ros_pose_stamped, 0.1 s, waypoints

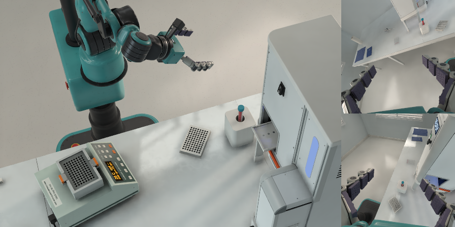R 302 -470 538, 79 24 -56, 16 -97 -19, 116. L 551 85 535, 33 -72 -62, -92 -11 -37, 116. Camera -77 -1576 1778, 14 58 -80, 95 -30 -5
right_pose: {position: {x: 0.3021, y: -0.4699, z: 0.5377}, orientation: {x: -0.884, y: -0.029, z: -0.451, w: 0.122}}
right_gripper: {position: 0.1160}
left_pose: {position: {x: 0.5505, y: 0.0851, z: 0.5348}, orientation: {x: 0.618, y: -0.653, z: 0.414, w: 0.141}}
left_gripper: {position: 0.1160}

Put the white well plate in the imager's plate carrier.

right_pose: {position: {x: 0.3020, y: -0.4700, z: 0.5277}, orientation: {x: -0.884, y: -0.029, z: -0.451, w: 0.122}}
left_pose: {position: {x: 0.5505, y: 0.0850, z: 0.5248}, orientation: {x: 0.618, y: -0.653, z: 0.415, w: 0.141}}
